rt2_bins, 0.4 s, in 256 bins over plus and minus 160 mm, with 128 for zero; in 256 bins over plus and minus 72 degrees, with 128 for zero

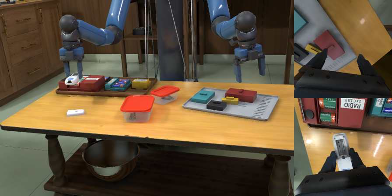R 538 -447 116, 4 -3 -100, -1 100 -3, 44. L 612 298 99, -3 14 -99, -26 95 15, 94. Base. Camera 1871 -58 505, -93 -5 -36, -3 100 -6

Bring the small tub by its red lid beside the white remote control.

0 106 214 120 121 123 174 161 128 128 128 128 128 128 0 128 128 128
